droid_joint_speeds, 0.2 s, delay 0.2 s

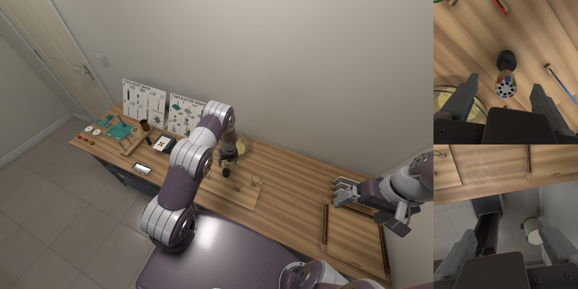R joints 21 -12 18 119 0 55 -21, 303 -281 491, 0 0 -100, 0 -100 0, 94. L joints -1 59 14 85 0 21 -142, 495 178 163, 1 0 -100, -61 80 -1, 80. Torso joints 968. Base. Head 24 52. Camera 11 30 977, 56 25 -79, 41 -91 0

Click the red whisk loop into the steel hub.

[0.00, 0.00, 0.00, 0.00, 0.00, 0.00, 0.00, 0.00, -0.17, -0.17, 0.11, 0.19, 0.01, -0.14, 2.00, 0.15, 0.000, 0.000, 0.000, 0.00, 0.00, 0.00]
